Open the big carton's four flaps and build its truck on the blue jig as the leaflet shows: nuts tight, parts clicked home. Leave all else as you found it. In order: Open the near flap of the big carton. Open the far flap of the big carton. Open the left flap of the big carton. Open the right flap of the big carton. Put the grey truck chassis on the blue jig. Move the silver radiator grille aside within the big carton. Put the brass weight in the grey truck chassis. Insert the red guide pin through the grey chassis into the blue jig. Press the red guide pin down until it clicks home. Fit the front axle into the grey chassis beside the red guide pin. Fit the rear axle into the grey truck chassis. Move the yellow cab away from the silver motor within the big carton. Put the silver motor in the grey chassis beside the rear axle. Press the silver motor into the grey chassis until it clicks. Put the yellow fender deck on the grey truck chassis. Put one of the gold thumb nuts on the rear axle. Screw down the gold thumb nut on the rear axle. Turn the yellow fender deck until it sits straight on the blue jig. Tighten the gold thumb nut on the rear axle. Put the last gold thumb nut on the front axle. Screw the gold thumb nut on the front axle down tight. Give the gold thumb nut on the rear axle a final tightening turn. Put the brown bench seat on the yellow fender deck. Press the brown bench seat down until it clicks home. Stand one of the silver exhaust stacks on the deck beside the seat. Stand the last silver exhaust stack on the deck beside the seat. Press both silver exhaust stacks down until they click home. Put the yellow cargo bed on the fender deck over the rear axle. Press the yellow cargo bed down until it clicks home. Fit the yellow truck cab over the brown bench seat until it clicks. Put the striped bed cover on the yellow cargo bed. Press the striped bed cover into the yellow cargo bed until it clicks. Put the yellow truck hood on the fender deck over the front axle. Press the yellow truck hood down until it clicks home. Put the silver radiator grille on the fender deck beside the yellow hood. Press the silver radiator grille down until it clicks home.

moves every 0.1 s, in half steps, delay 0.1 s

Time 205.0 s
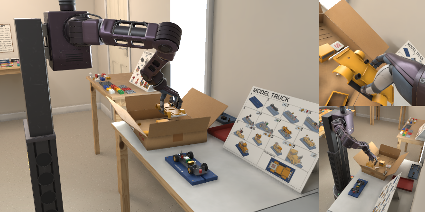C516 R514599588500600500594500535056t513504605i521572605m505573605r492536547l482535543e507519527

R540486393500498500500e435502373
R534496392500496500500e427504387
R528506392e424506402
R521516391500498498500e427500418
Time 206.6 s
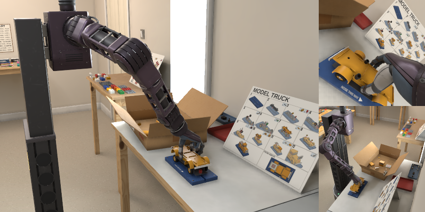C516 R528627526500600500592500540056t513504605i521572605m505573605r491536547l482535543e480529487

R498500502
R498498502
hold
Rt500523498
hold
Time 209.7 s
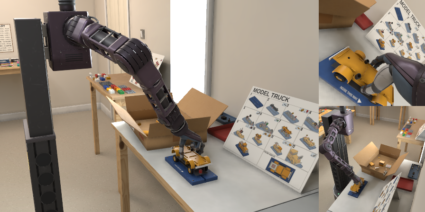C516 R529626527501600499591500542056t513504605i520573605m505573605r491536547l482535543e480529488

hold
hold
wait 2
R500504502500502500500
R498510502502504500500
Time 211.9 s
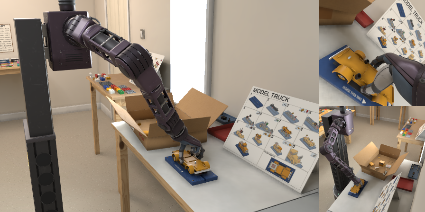C516 R528631527501600500592499540056t513504605i520573605m505573605r491536547l482535543e481533489

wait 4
Rt500511500i500494500m500495499
Rt500499500i500499500m500499500
Rt500498500i500502500m500502500
Rt500496500i500504500m500504500
Rt500495500i500507500m500507500r500500501l500500501
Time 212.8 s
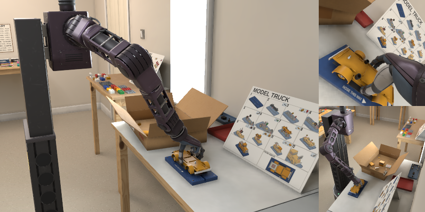C516 R528631527502600500592498540059t513502604i520573605m505573605r491536547l482535543e480533489

Rm500506500r500498505l501498503
Rt500498500r500499504l500498504
Rt500501500m500501500r500498504l500499503
Rt500501500r500500504l501498503
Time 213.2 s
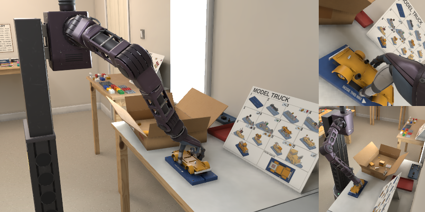C516 R528631527502600500592498540070t513497604i520580605m505580605r491534550l482533545e480533489

R498498502r500500504l501499502
Rl501499502
hold
R500492502r500500501l500500501
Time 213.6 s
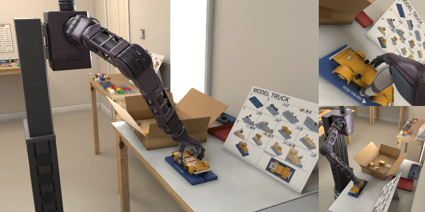C516 R528631527502600500592498540069t513498604i520580605m505580605r491534555l482532549e480533489

R500478502
R498470502l500501501
R498468502
R498474502
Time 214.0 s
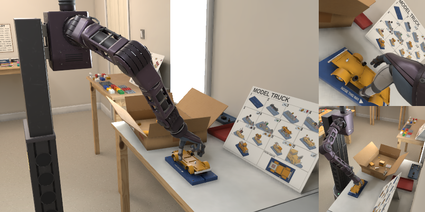C516 R528627527502600500592498540069t513498604i520580605m505580605r491534555l482532550e480530488

hold
R500496500
R500498500
hold
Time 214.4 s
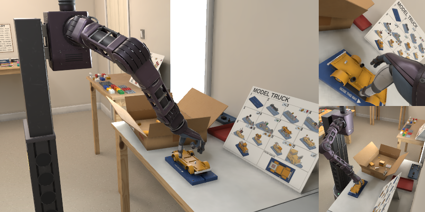C516 R528625527502600500592498540069t513498604i520580605m505580605r491534555l482533550e479528487

hold
hold
R489472516500486500500t500512500i500488500m500488500
R480446534500472500500
R468428550500458500500t500512500i500489500m500488500
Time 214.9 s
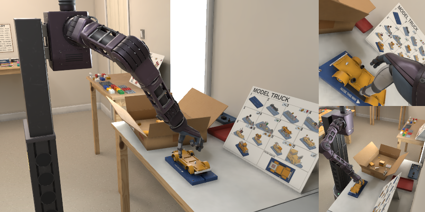C516 R527621529502600500589498546059t513503605i520575606m505575606r491534555l482533550e478527486

R459422564498446500500t500511500i500489500m500489500
R457422568500442500500t500509500i500495500m500495500
R459426566500442502500t500503500i500495500m500495500
R457424568500442502500t500503500i500497500m500497500
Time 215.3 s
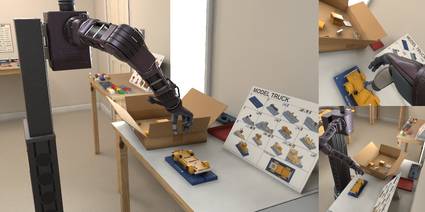C516 R519605541502600500566499575035t513516605i520563606m505563605r491534555l482533550e475519482

R456422571498440502500t500503499i499496499m500496499
R452420573500438502500t500501500i500498500m500498500
R452420573500438502500t500507499i499496499m500496499
R459430564500446502500t500500501i500501500m500501500
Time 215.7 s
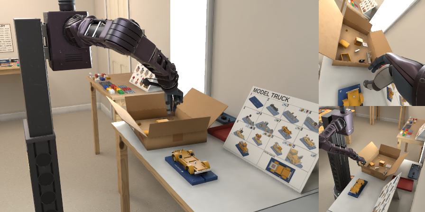C516 R510589555502600501529499596029t513518604i520560605m505560605r491534555l482533550e475514482

R467444553500456502500i500501500m500501500
R479466532500472500500t500498500
R492486514
hold
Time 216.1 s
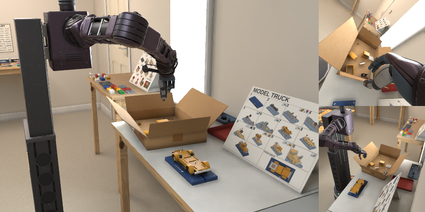C516 R505579564501600501503499600029t513519605i520560605m505560605r491534555l482533550e479510485

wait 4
R498500502e495524495
Re495524495
Re495524495
Re495524495
Re495524495
Re495524495
hold
hold
B501498500
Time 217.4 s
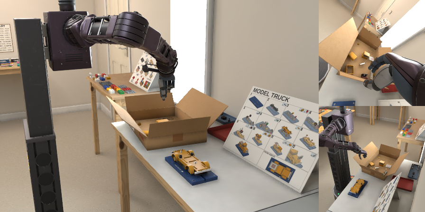C516 R505579563501600501503499600029t513519604i520560605m505560605r491534555l482533550e479510485

B507489500
B516476499
R508504499500500502500 B523465498
R511506496 B526460498
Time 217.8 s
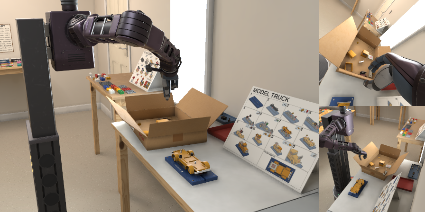C516 R510578559502600501503499600029t513519604i520560605m505560605r491534555l482533550e484510482

B525462499
B520471499
B511484499
hold
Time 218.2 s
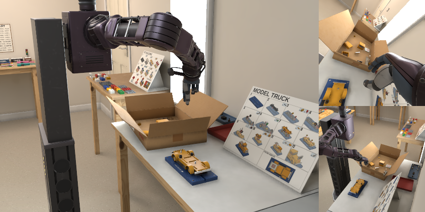C516 R528580548500600501504499600029t513519604i520560605m505560605r491534555l482533550e500510471

hold
hold
hold
hold
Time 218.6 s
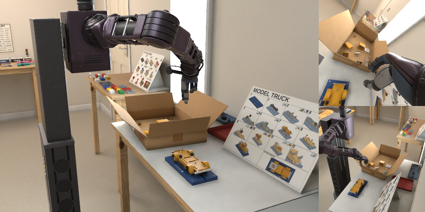C516 R526579549501600501504499600029t513519604i520560605m505560605r491534555l482533550e501509471

hold
hold
hold
hold
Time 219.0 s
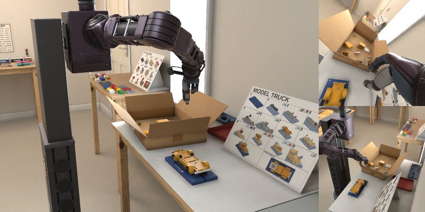C516 R526579549501600501504499600029t513519604i520560605m505560605r491534555l482533550e501510471

hold
R500502502
R498510502e498512498
R498526502e498530498
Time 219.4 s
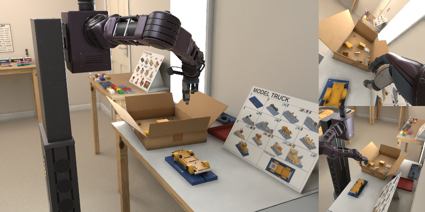C516 R527580549501600501504499600029t513519604i520560605m505560605r491534555l482533550e501510471

R498542502e498546498
R498552502e500550500
R498554502e500550500
R498548502e498548498
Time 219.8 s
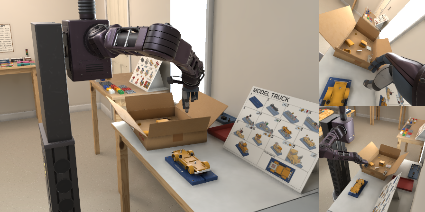C516 R526589549501600501504499600029t513519604i520560605m505560605r491534555l482533550e501517471

R498536502e495544497
R498518502e495528495
Re498510498
hold
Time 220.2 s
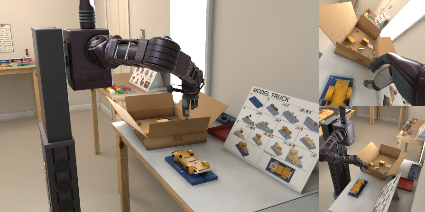C516 R526595549501600501504499600029t513519604i520560605m505560605r491534555l482533550e501526470

hold
R485508529500494500500
R470514558500486500500e545498539
R459520580498480500500e560508554
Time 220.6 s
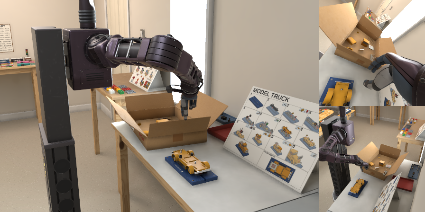C516 R524596552501600501501499600029t513519604i520560605m505560605r491534555l482533550e503525472

R455522591500478500500e564520566
R452522596500478500500e567522578
R450524598502478500500
R450524598502478500500
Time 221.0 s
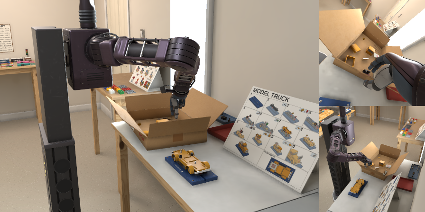C516 R515601571500600500485500599029t513519604i520560605m505560605r491534555l482533550e516528486

R450522596500478500500
R450522598500476500500
R450522598502476500500
R450524596502478500500
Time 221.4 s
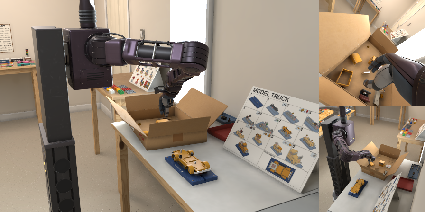C516 R505606591500600500469500595029t513519604i520560605m505560605r491534555l482533550e527533508

R452524596500478500500e515522617
R452522596500478498500e505516621
R452522596500476498500
R452522594502476500500
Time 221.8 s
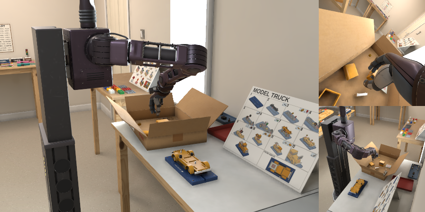C516 R495611611500600500454500589029t513519604i520560605m505560605r491534555l482533550e531537533

R452524594502478500500
R452524596500478500500
R452522596500478500500
R452522596502478498500
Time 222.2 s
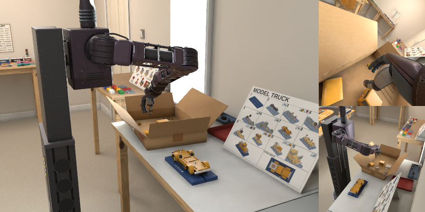C516 R485616631499600499439500579029t513519604i520560605m505560605r491534555l482533550e526542556

R454524594502478498500e443560579
R459536578502482500500e438578562
R468550560500486500500e435584544
R484558533502492498500e445578520
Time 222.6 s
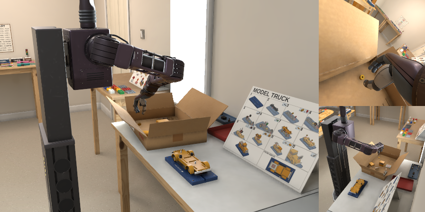C516 R476622648499600500428500570029t513519604i520560605m505560605r491534555l482533550e514555573

R494558511e458568501
R500540500e474546492
R502516498500500500500e487524494
Re495512495
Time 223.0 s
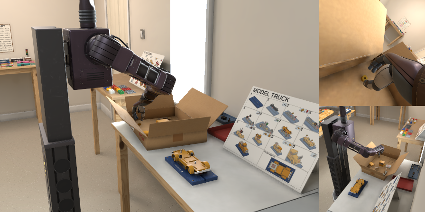C516 R474632651500600500427500568029t513519604i520560605m505560605r491534555l482533550e505568575

R500502500
hold
hold
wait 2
R500500498
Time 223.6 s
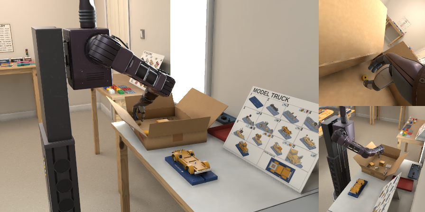C516 R474632651500600500427500568029t513519604i520560605m505560605r491534555l482533550e504570575

R499498496
hold
hold
hold
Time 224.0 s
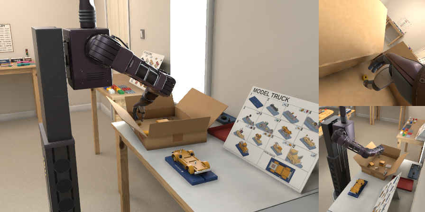C516 R475632651500600500427500568029t513519604i520560605m505560605r491534555l482533550e504570575

R500514500e487520496
R500528498e479532494
R498530498e479526496
R498522500502500498500
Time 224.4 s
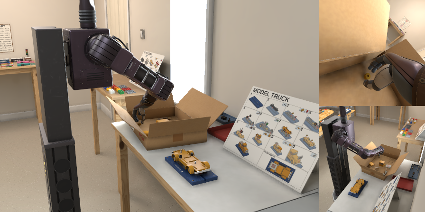C516 R475635651500600500427500568029t513519604i520560605m505560605r491534555l482533550e502573574

hold
R500504500
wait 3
Rt500505500i500496500m500495500
hold
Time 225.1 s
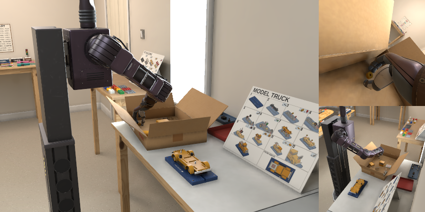C516 R475638651501600500427500568029t513519604i520560605m505560605r491534555l482533550e500575574

Ri500495500
Rt500504500i500495500m500495500
Ri500495500m500495500
Rt500503500i500495500
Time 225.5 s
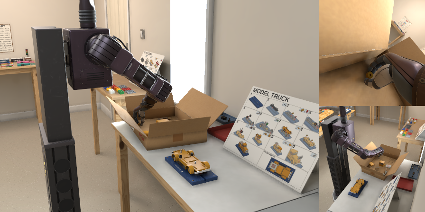C516 R475638651501600500427500568019t513524604i520555605m505555605r491534555l482533550e500575574

Rt500503500i500495500m500495500
Rt500499500i500495500m500499500
Ri500495500
Ri500494500m500501500
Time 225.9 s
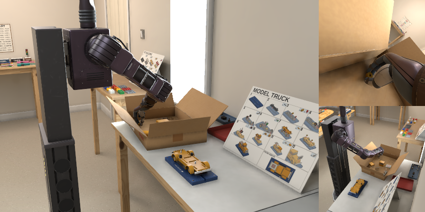C516 R475638651501600500427500568013t513525605i520550606m505551606r491534555l482533550e501575574

Rt500505499i500499499m500497499
Rt501510498i499499499m500496499r500500498l500500498
Rt501509499
Rt501507498i499498499r500500497
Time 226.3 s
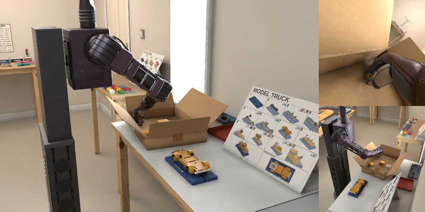C516 R475638651501600500427500568012t513525604i520548605m505550605r491534555l482533550e501575574

Rt500507498i499496499m500495498l501500498
Rt500508498r500500498
Rr500500498l501501498
R499496496m499495498r500500498l500500498
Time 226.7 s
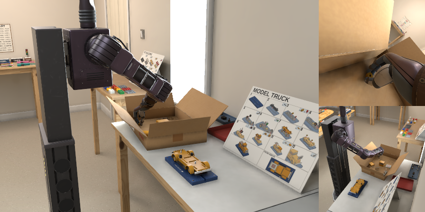C516 R475638651501600500427500568011t513526604i520548606m506551606r491534552l482533547e501575574

R506480479500496500500r500500498
R517462458500490500500r500500498l500500498
R527452434500484500500t501509497r500501498
R534450415498482500500t501510497i499495498m500494498r500501498
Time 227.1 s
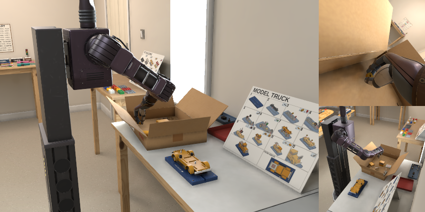C516 R476634647501600501424500566011t513526605i520548606m505550605r492534550l482533545e505574570

R538450406498480500500t501511497l500501499
R538450406498478502500t501512497i499494498m500493497r500501499
R538450406498478502500r500501499e547466421
R538450406500478500500t500512496l500501499e541462422
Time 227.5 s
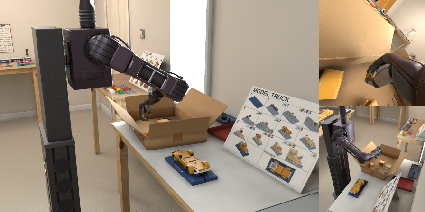C516 R484623628501600501416500554010t513526604i519548605m505550606r492535548l482534543e517569554

R538450406498478500500
R538450406498478500500
R538450406498478500500
R539450408498478500500e521450423
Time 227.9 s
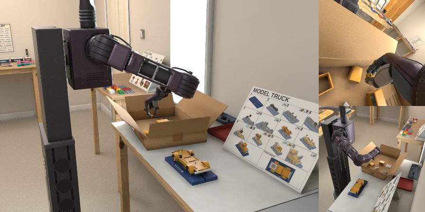C516 R493613609501600501409500541010t513526604i520548605m505550606r492536547l482535543e524562537

R538450406498478500500e522428427
R538452406498478500500e518414430
R538456406498478502500e509414433
R538462404498476502500e500418433
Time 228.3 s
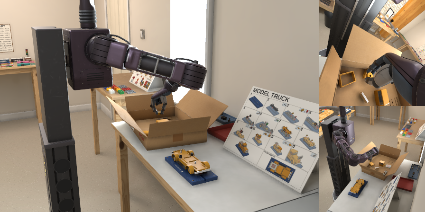C516 R501603589501600501404501527010t513526604i520548605m505550606r492536547l482535543e528548521

R539480402498476500500e493432436
R541504399498474500500e488446441
R540528404498474500500e488458457
R539548408498476500500e488480466
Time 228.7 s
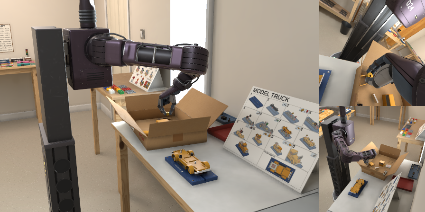C516 R510599569501600501401501510010t513526604i520548605m505550606r492536547l482535543e527534507

R536562416498478500500e489506473
R533570421498478500500e490522479
R528574430500478498500
R522568441500482498500
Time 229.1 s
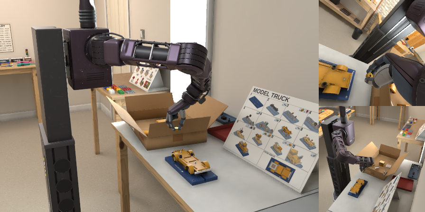C516 R517611550500600501400500494010t513526604i520548605m505550606r492536547l482535543e525534501

R512558465
R504546487
R500526500
R498510502t500510497i500496498m500494497r500501499
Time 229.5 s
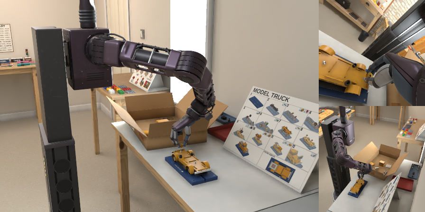C516 R521623542500600501401500486010t513526604i520548605m505550606r492536547l482535543e524540500

Rt500508498i500497499m500495498
hold
hold
hold
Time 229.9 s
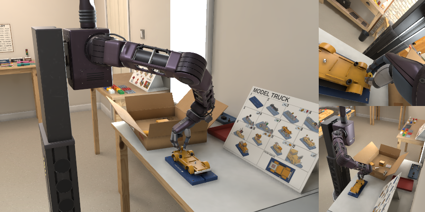C516 R521625542500600501401500486010t513526604i520548605m506550606r492537547l482535542e524541501

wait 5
R498502502500498500500
R496506503
R496508503
R498506502
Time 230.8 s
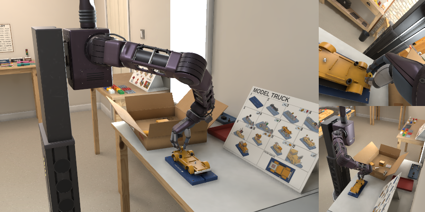C516 R521626542500600501401500485010t513526604i520548605m506550606r492537547l482535542e524541501

hold
R498502500
hold
hold
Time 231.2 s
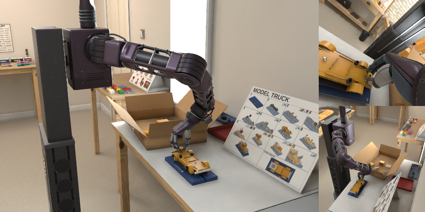C516 R521626543500600501401500485010t513526604i520548605m506550606r492537547l482535542e524542502

hold
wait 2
R500502502
R500506502
hold
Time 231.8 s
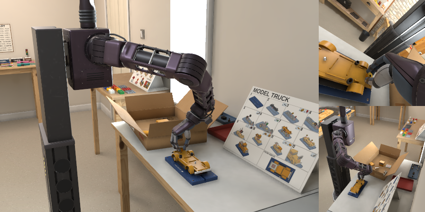C516 R521627542500600501401500485010t513526604i520548605m506550606r492537547l482535542e524542502

R498502500
hold
hold
hold
R498500502500528500500e496496489
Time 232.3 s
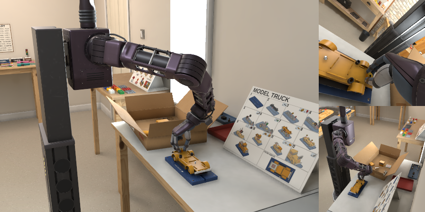C516 R521628542500600501401500485010t513526604i520548605m506550606r492537547l482535542e524542502

R499500504498558500500
R498500502498578500500
R498500502500586500500t502508498m499494497r500500501
R498500502500588500500t502510498e465496441
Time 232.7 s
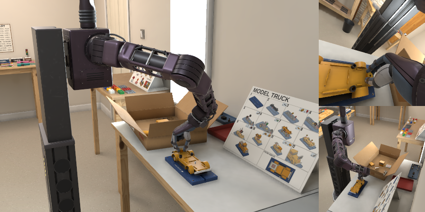C516 R521628543500600500404500527010t512526604i520548605m506550606r492537547l482535542e522542496

R498500502500592500500t502511497m499493497
R500500502500596500500t501512496i499496498
R500500502502596498500m500493497r500500499e458486445
R500500502500596498500i499495498e456490449
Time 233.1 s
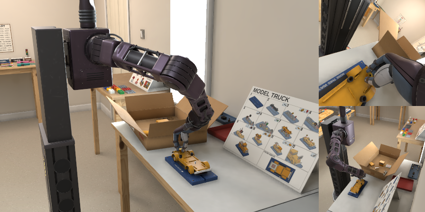C516 R521628543500600499441500581010t514527604i520548605m505550605r492537548l482535542e514541484

R500500502500592500500
R500500502502578500500e466500467
R500500502502558500500
R498500502500550500500t500509498i498496499m499493497e476506480
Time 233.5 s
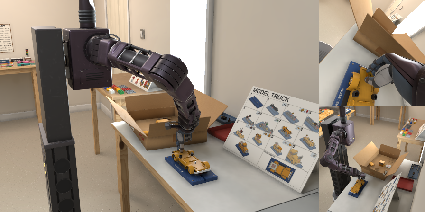C516 R521628543500600500497500600010t514527604i521548605m505550605r492536547l482535542e506539476

R497500505500550500500t499507498m499494497
R498500502500552500500i499497499
R500500502500554500500t500509498i500497499
R502500502500540500500t501511497i500496498
